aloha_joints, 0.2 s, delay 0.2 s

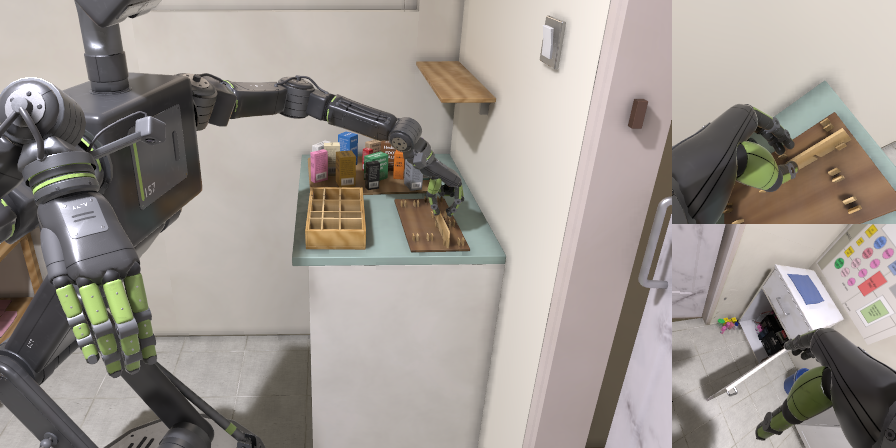R joints 142 96 -101 130 76 -111 61, 318 -442 344, -1 -1 -100, 79 -62 0, 96, tips 15 -12 123, 21 106 124, 4 106 125, -13 107 122, -28 104 102. L joints 65 68 -77 77 60 -47 38, 557 504 73, 0 1 -100, -95 -32 0, 15, tips 15 -32 124, 23 -62 126, 6 -63 125, -10 -40 66, -21 -39 60. Torso joints 405. Base. Camera 663 -855 708, -24 86 -45, 96 27 0
[1.142, 1.185, -1.346, 1.343, 1.053, -0.819, 0.672, 0.16, 0.015, -0.032, 0.124, 0.023, -0.062, 0.126, 0.006, -0.063, 0.125, -0.010, -0.040, 0.066, -0.021, -0.039, 0.060, 2.476, 1.667, -1.767, 2.263, 1.319, -1.934, 1.073, 1.00, 0.015, -0.012, 0.123, 0.021, 0.106, 0.124, 0.004, 0.106, 0.125, -0.013, 0.107, 0.122, -0.028, 0.104, 0.102, 0.405, 0.000, 0.000, 0.000]

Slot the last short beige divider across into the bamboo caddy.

[1.141, 1.156, -1.413, 1.296, 1.067, -0.757, 0.686, 0.16, 0.015, -0.032, 0.124, 0.023, -0.062, 0.126, 0.006, -0.063, 0.125, -0.010, -0.040, 0.066, -0.021, -0.039, 0.060, 2.476, 1.667, -1.767, 2.262, 1.320, -1.935, 1.072, 1.00, 0.015, -0.012, 0.123, 0.021, 0.106, 0.124, 0.004, 0.106, 0.125, -0.013, 0.107, 0.122, -0.028, 0.104, 0.102, 0.405, 0.000, 0.000, 0.000]
